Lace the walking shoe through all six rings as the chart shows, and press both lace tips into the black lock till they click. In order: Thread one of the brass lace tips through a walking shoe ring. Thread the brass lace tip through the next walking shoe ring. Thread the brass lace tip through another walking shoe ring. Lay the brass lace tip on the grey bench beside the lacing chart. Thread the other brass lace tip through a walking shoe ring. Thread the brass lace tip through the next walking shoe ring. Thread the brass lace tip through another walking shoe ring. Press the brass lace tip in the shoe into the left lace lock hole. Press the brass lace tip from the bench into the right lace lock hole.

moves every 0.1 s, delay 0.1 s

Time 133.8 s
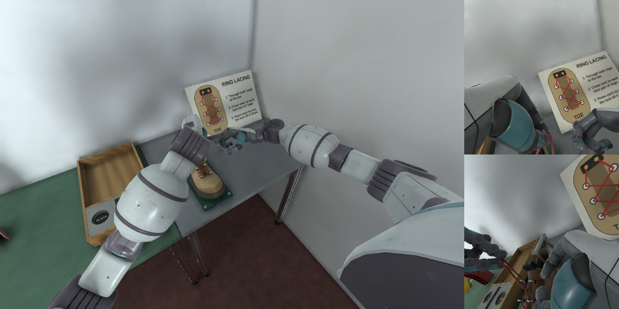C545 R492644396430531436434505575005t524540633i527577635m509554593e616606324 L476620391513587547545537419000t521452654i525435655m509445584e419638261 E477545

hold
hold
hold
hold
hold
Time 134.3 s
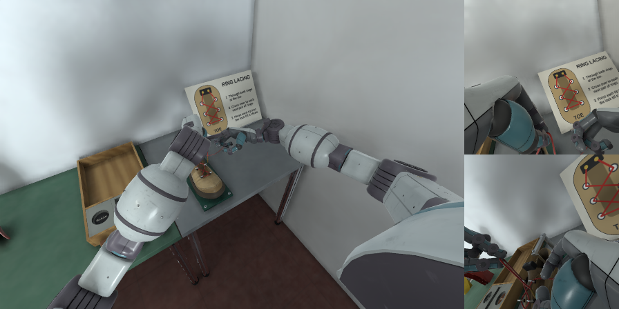C545 R492644396430531436434505575005t524540633i527577635m509554593e616606324 L476620391513587547545537419000t521452654i525435655m509445584e419638261 E477545

hold
hold
hold
hold
hold
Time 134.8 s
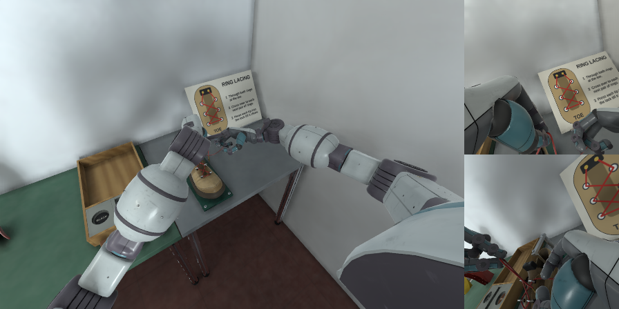C545 R492644396430531436434505575005t524540633i527577635m509554593e616606324 L476620391513587547545537419000t521452654i525435655m509445584e419638261 E477545

hold
hold
hold
hold
hold
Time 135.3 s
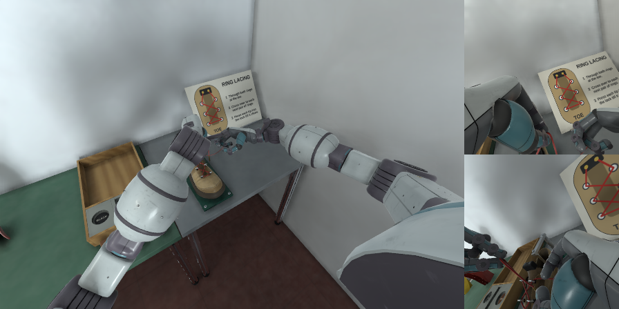C545 R492644396430531436434505575005t524540633i527577635m509554593e616606324 L476620391513587547545537419000t521452654i525435655m509445584e419638261 E477545

hold
hold
hold
hold
hold
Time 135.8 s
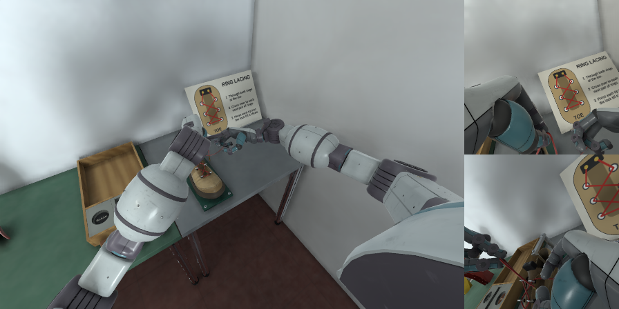C545 R492644396430531436434505575005t524540633i527577635m509554593e616606324 L476620391513587547545537419000t521452654i525435655m509445584e419638261 E477545

hold
hold
R496506498496500500500
R491511497493501501500
R488515496491501501500
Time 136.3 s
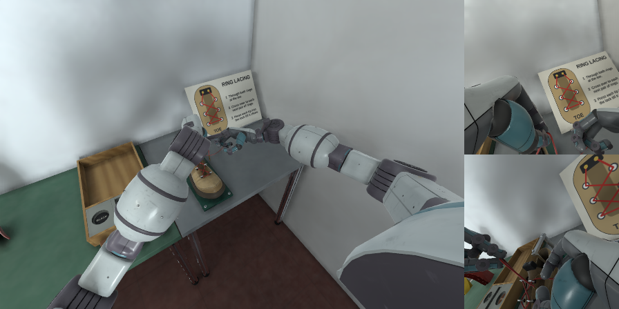C545 R492645396430530436434506575005t524540633i527577635m509554593e615606325 L476620391513587547545537419000t521452654i525435655m509445584e419638261 E477545

R489514497491501501500
R488513496491500501500
R489514496491501501500
R489514496491501500500
R490514495492501500500
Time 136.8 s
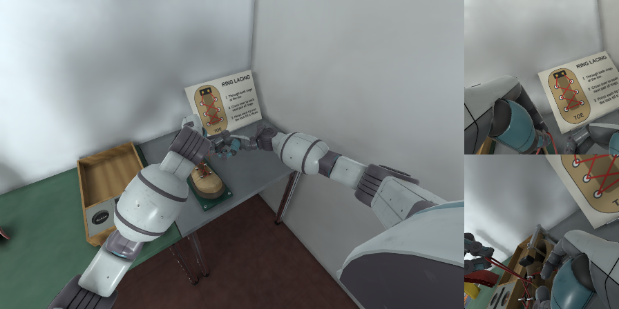C545 R485652394428518433435517574005t524540633i527577635m509554593e609611325 L476620391513587547545537419000t521452654i525435655m509445584e419638261 E477545

R493508497495500500500
R497503498498500500500
hold
hold
hold
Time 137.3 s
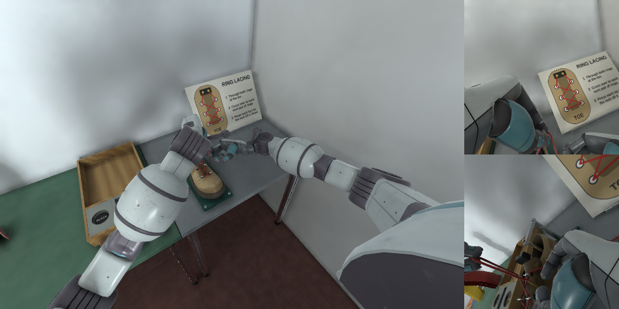C545 R483655392428512432435523573005t524540633i527577635m509554593e606614324 L476620391513587547545537419000t521452654i525435655m509445584e419638261 E477545

hold
R497501498499500501500
R495502495499500502500
R493502493499501502500
R494501494499501502500
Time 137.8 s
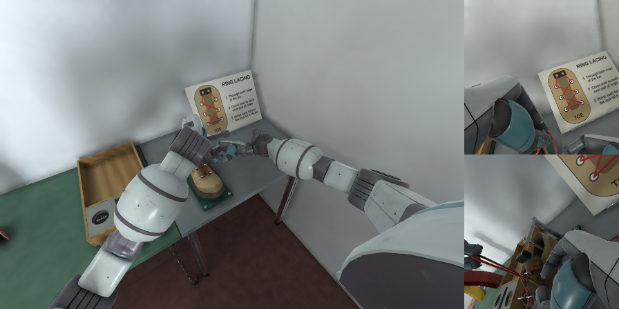C545 R481656391427510432435522573005t524540633i527577635m509554593e605615324 L476620391513587547545537419000t521452654i525435655m509445584e419638261 E477545

R496501496e500500500
hold
hold
hold
Rt500502500i500498500
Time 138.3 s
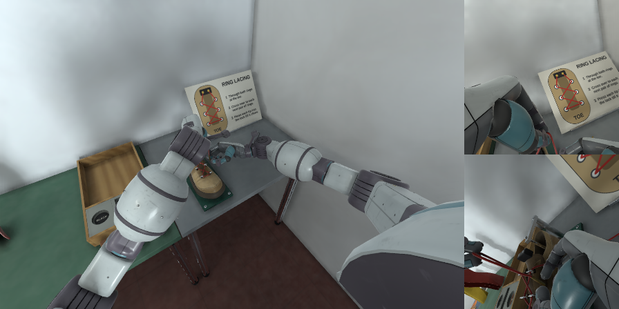C545 R480656390427509432435522573005t524540633i527577635m509554593e605615323 L476620391513587547545537419000t521452654i525435655m509445584e419638261 E477545

Rt500505500i500495500
hold
Rt500504500i500495500
Rt500503500i501495500
Rt500503500i501495500
Rt500503500i501495500
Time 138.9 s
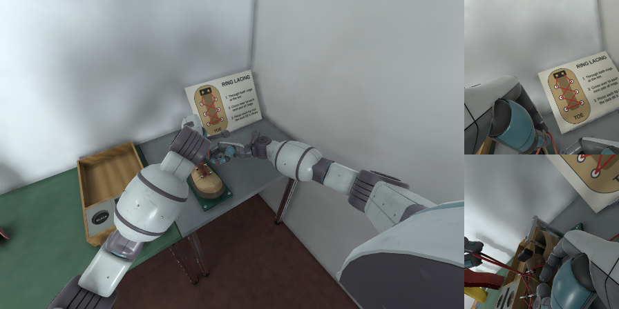C545 R480656390427509432435522573000t524546633i527570636m509554593e605615323 L476620391513587547545537419000t521452654i525435655m509445584e419638261 E477545

Rt500504500i500495500
Rt500504500i500498500
Rt501502498i501497498m500500499
Rt501505496i501494496m500500496
Rt501507495i501492494
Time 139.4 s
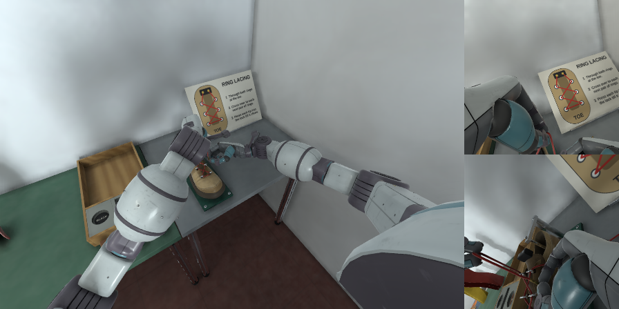C545 R480656390427509432435522573000t524548634i528566637m509554592e605615323 L476620391513587547545537419000t521452654i525435655m509445584e419638261 E477545

Rm500500496
Rt501509496i502491495m500500496
Rm500500496
Rm500500496
Rm500500496
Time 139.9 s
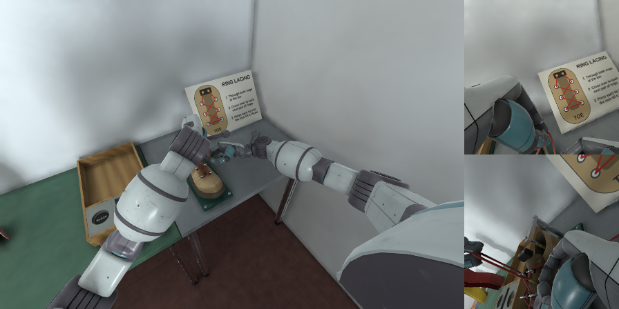C545 R480656390427509432435522573000t524548633i528566636m509555586e605615323 L476620391513587547545537419000t521452654i525435655m509445584e419638261 E477545

R500498500 L500500498500501501500
R500489502505497500500m500500496 L500502490500504507500
R499480504511493501500 L500504480499507512500
R498475505515491501500 L499505476499509515500
R496479502516490500500m500501499 L498506477498510515500e474492492
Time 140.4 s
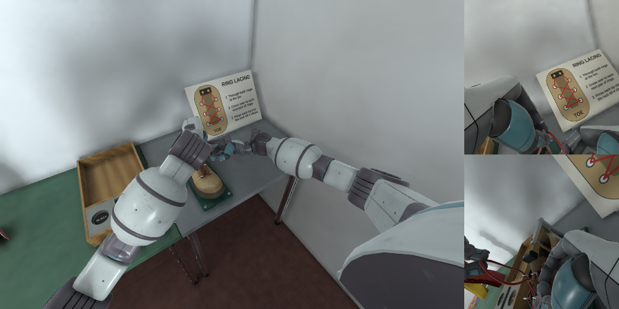C545 R480652390430513430432516571000t524548634i528566636m509555580e605614325 L476620387507588546537541417000t521452654i525435655m509445584e415637260 E477545

R493482501519488501500 L497507481498509515500t501491497i502509497m500500499e474491494
R491484501523486501500 L497507484498509514500t501490497i502510497m500500498e477490495
R490487500525484501500 L497509485498509514500t501491497i501510497m500500497e479492495
R490487499526484501500 L496507487499509514500t501492498i501509497m500500499e479490495
R489490498526484501500 L496509486498509514500t501492498i501508498
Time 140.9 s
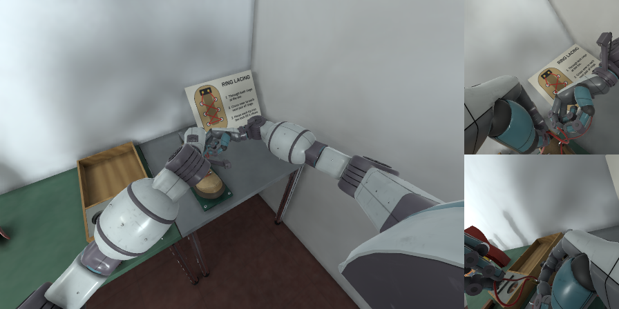C545 R477643391446540426417491555000t524548634i528566636m509556579e598609332 L474624377490589544511545412000t521452654i525435655m509445582e403633256 E477545

R488489497526484502500 L497508486498509514500m500500501
R488489496526484502500e486488514 L496509487498509514500m500500501
R487491495526484501500e488487514 L495510488499510515500m500500501
R485491494526484501500e488488512 L493510489499510516500m500500501
R482494492526484501500e487490510 L492511489498510517500m500500501
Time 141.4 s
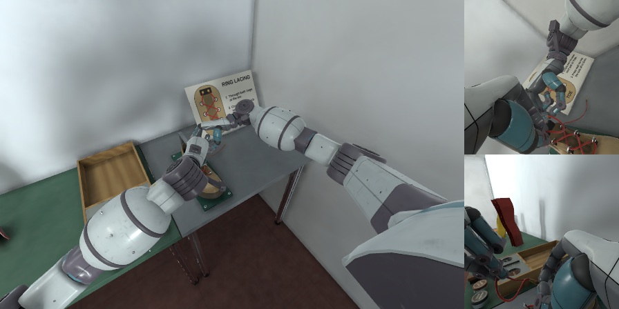C545 R472640390464571440407470520000t524548634i528566636m509556579e591603339 L471628370474585546484543411000t521451654i525434655m509445582e393628253 E477545

R480495490526484501500 L490511491498511518500
R479496489526484501500 L488513492498512518500t501492498i502510497
R478499487526484501500 L487515492497513519500t501491497i502511496m500500499
R476499486526484502500 L487514493497513520500t501492498i502510497e477480498
R477500487524485502500 L486513494498511518500i501509497e479480499
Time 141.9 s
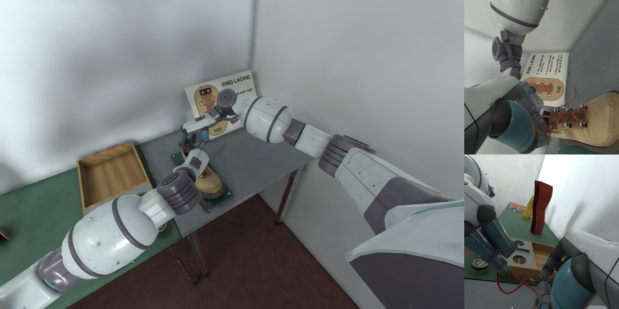C545 R462639386476593470408469477000t524549633i528566636m509556579e585600343 L465635365456574551454530416000t521451654i525434655m509445583e383620251 E477545

R479503487521487501500 L487513496498510516500i501511497
R481505487516491501500 L487512499499508512500i501509497
R483506488511493501500 L488510501499506509500m500500501
R490506493506496500500e496499501 L493506500t501493498
L498502500499501501500
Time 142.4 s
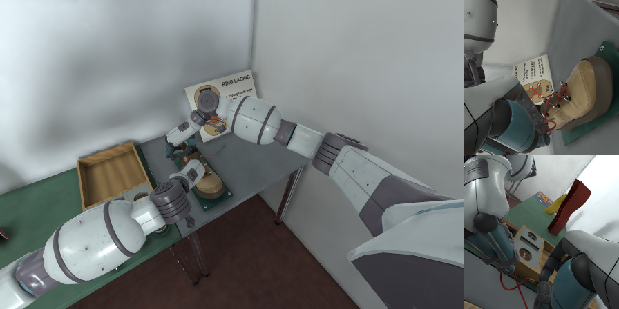C545 R451641380477597498416480449000t524549633i528566636m509556579e580599345 L458641364446562558435513425000t521451654i525434655m509445582e374612249 E477545

R501499501 L500500500
hold
Lm500500501
hold
Li502508498
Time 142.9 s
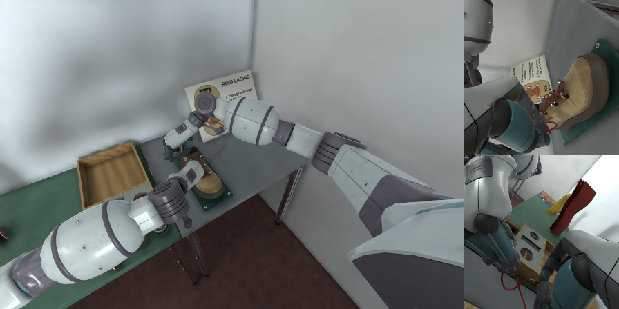C545 R450641380478597500417481448000t524549633i528566636m509556579e580599345 L457641364446562558434512426000t521451654i525434655m509445584e374612249 E477545

Lt501498499i501503499m500500503
L501500500t500505499i499494500m500501506
Lt500509499i498488500m500500507
Lt500509499i497485500m500500506
Li498488499
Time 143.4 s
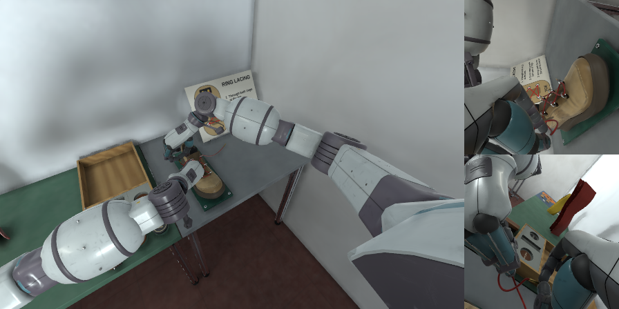C545 R450641380478597500417481448000t524549633i528566636m509556579e580599345 L457641364446562557434512426000t521458653i524429656m509446590e374612249 E477545

Lt500502500i499495499
hold
Li500501500
Li500501500
L501498499
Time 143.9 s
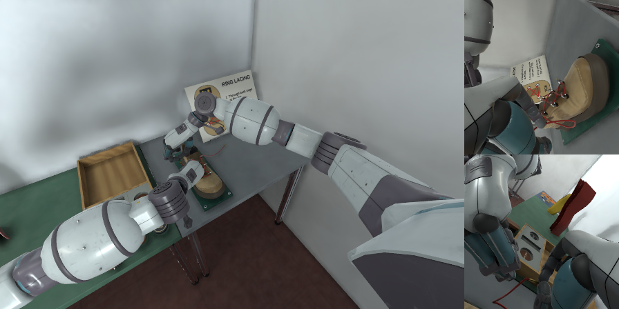C545 R450641380478597500417481448000t524549633i528566636m509556579e580599345 L457641364446562557434512426007t521461653i523422655m509446593e374612249 E477545

L502495498500500501500
L503491497500501502500
L502490500500502504500
L499490504500504506500
L497491507499505509500
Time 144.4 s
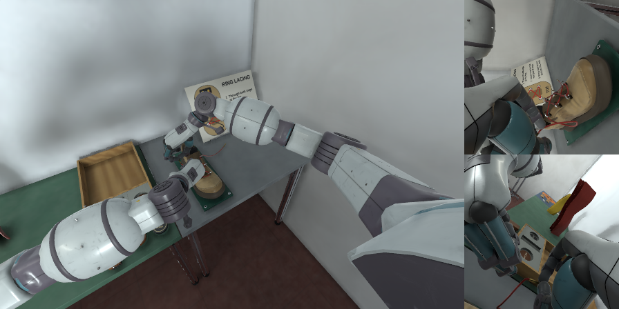C545 R450641380478597500417481448000t524549633i528566636m509556579e580599345 L458637364445559559432509427007t521461653i523422655m509446593e374610251 E477545

L496492507499505509500
L497495505499503506500
hold
hold
hold
